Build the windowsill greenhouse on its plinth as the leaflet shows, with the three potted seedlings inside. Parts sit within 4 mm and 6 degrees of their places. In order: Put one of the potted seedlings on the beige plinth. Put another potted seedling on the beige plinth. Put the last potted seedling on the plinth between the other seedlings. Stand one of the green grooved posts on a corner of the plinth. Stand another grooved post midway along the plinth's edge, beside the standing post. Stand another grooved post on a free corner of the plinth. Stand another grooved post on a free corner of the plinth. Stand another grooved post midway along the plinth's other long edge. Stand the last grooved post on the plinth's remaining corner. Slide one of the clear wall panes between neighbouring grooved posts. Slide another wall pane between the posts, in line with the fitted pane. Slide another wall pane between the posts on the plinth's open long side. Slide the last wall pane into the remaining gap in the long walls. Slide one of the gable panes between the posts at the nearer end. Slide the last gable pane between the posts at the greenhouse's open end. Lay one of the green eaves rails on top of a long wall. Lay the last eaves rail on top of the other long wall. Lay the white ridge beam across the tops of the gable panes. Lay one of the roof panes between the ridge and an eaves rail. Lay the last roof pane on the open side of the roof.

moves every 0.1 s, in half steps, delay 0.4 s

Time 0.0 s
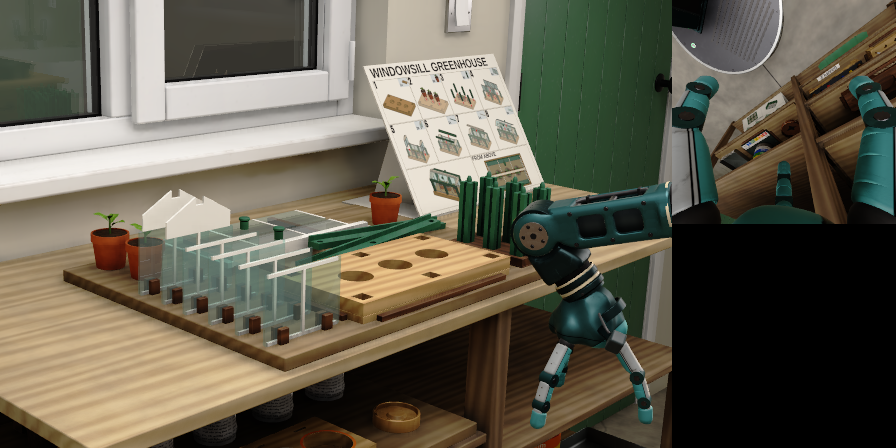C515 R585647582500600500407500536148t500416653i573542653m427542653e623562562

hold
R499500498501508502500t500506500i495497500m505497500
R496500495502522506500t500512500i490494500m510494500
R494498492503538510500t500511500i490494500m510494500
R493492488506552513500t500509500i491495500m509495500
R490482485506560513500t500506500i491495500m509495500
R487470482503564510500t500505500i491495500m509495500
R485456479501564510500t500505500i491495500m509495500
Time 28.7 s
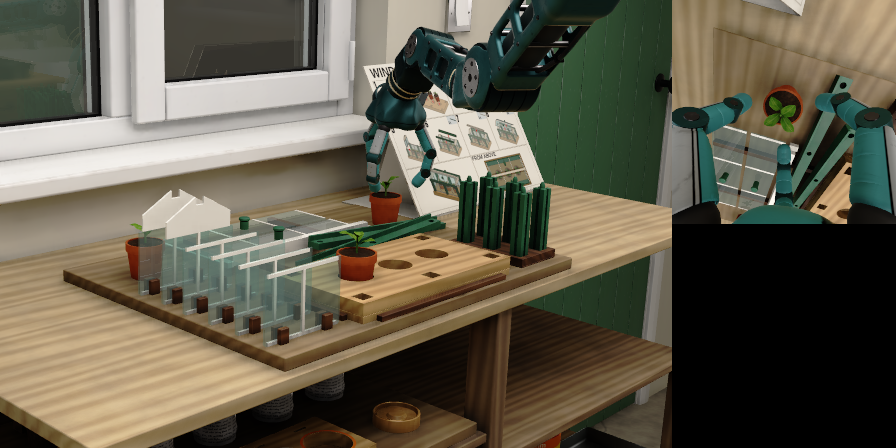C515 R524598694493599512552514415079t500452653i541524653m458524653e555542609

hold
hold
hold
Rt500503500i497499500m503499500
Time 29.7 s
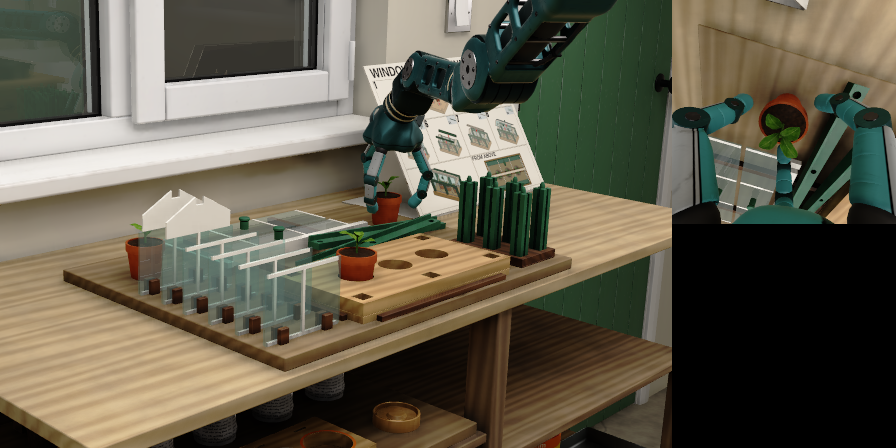C515 R523605695493599512552514415075t500454653i540523653m460523653e555540610

Rt500506500i495497500m505497500
Rt500506500i495497500m505497500
Rt500506500i495497500m505497500
Rt500501499i499499499m501499499
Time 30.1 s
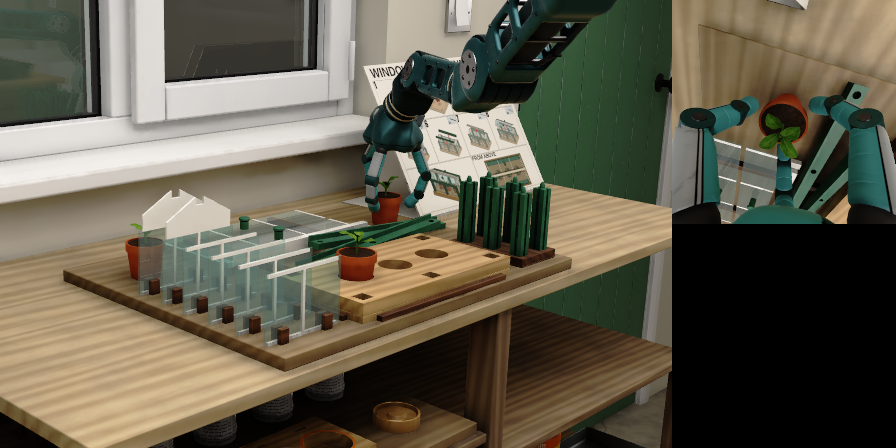C515 R523604695493599512552514415061t500461653i533519653m466520653e555540610

Rt500505498i493496497m506496497
Rt500509497i488493496m512493496
Rt500512496i485491494m515491494
Rm515492495
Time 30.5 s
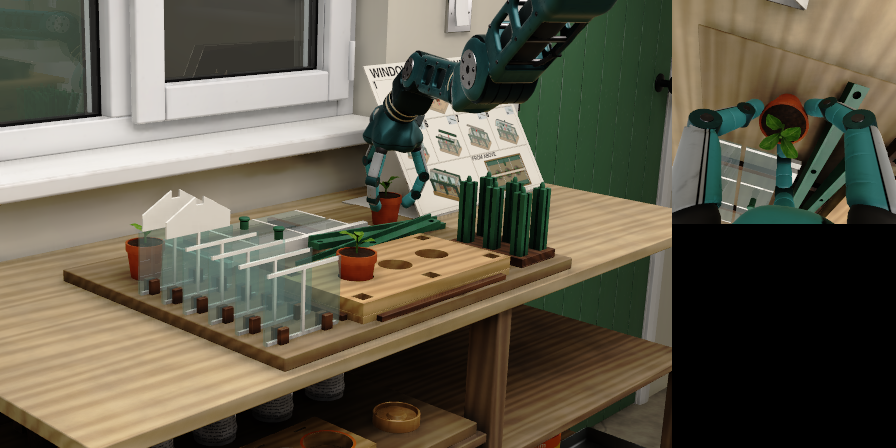C515 R523605695493599512552514415052t500466653i530517653m470517652e555540610

hold
Ri486492495
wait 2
R502478496500496500500
R504456486500494500500
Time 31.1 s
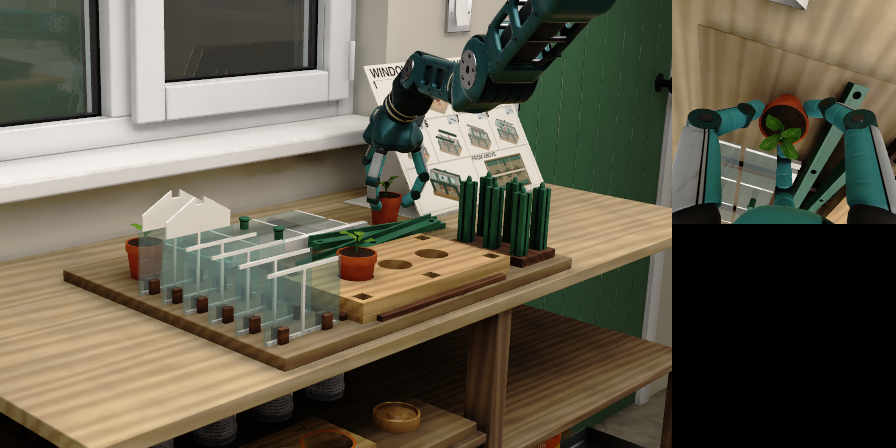C515 R524605695493599512552514415050t500467652i529517652m471517652e555540610

R508446462500490500500
R514448436498488501500
R519456417498484501500
R521466404500480500500
R521476397499476498500
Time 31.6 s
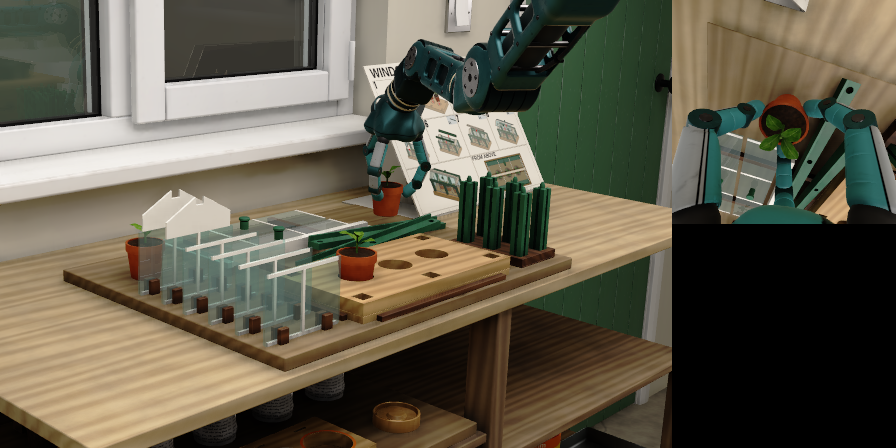C515 R524599693493599512554514417050t500467652i529517652m471517652e556542608

R521482394497476500500
R522488396497476500500
R522492396497474500500
R521496394497476500500
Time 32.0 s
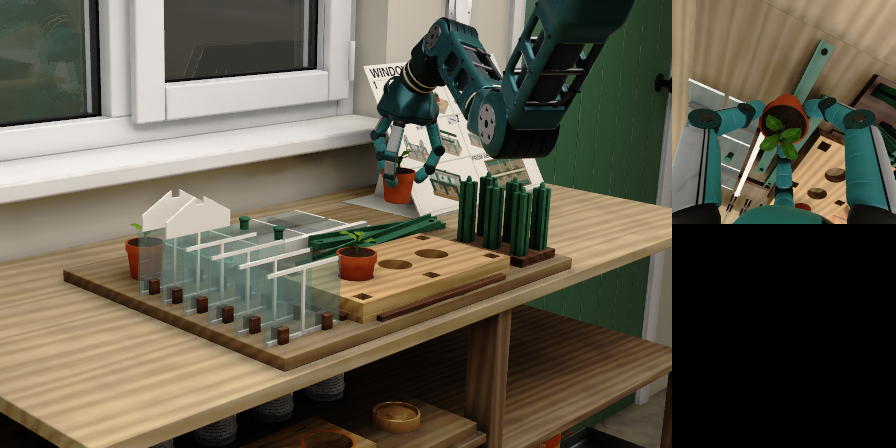C515 R528590674491599512565515425050t500467652i529517652m471517652e560556596

R522502393499478498500
R522514398499478498500
R520528405497480500500
R515538430497486500500
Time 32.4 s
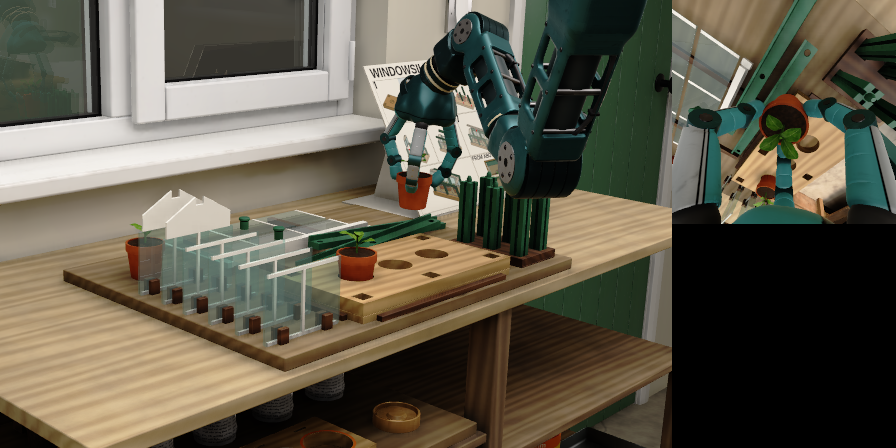C515 R533587649489599509578515440050t500467652i529517652m471517652e566567578

R508542462497490500500
R501532486
R500516497
hold
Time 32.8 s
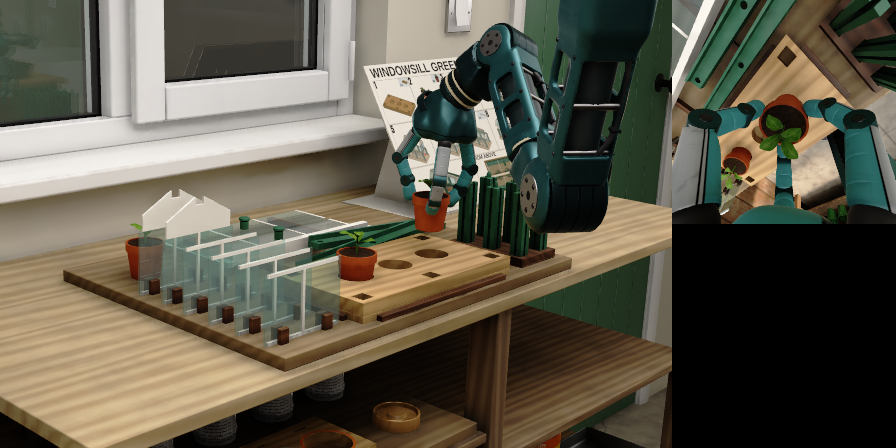C515 R537591630488599508585514450050t500467652i529517652m471517652e570572565

hold
R500500500502500499500
R500504500
R499514498502500499500
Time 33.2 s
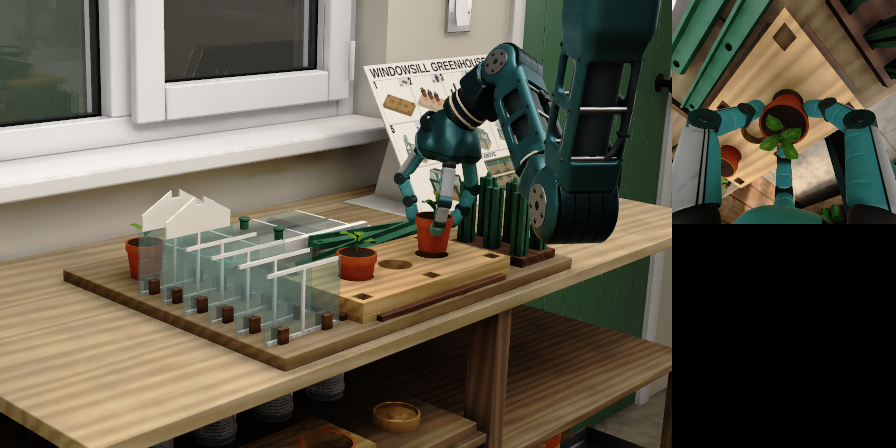C515 R538596627488599507587514453050t500467652i529517652m471517652e571573558

R500522500
R500526500
R500522500
R500512500
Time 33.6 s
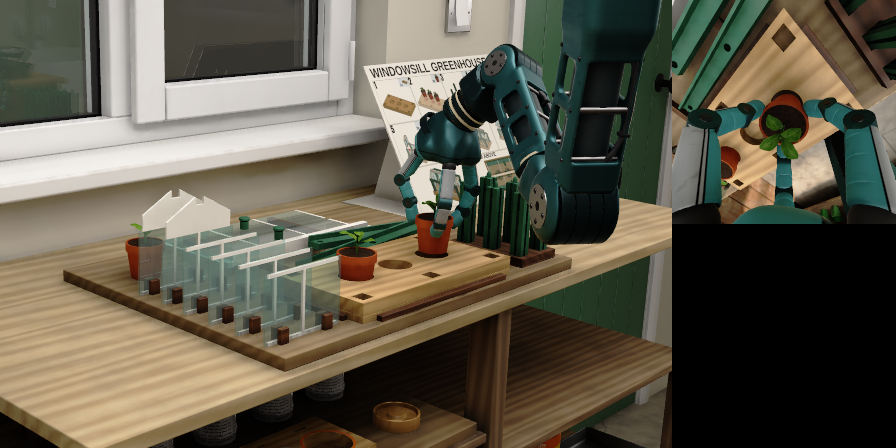C515 R538598627489599507587513453050t500467652i529517652m471517652e571574557

R500504500
hold
hold
Rt500506499i493496498m507496498
